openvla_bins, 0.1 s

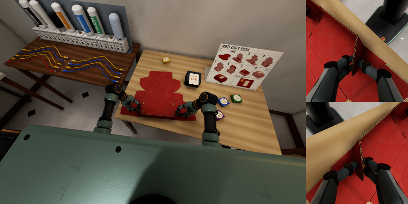R 189 83 734, -47 42 78, -64 -76 2, 0, tips 0 -6 144, 12 9 147, -12 8 146. L -115 50 749, 46 52 72, -79 61 6, 0, tips 0 8 145, 12 -7 145, -12 -7 146. Base. Camera 738, 0 -46 -89

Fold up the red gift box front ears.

124 126 128 141 119 110 0 128 128 128 128 128 128 128 128 128 132 127 128 142 140 145 0 128 128 128 128 129 127 128 127 129 128 128 128
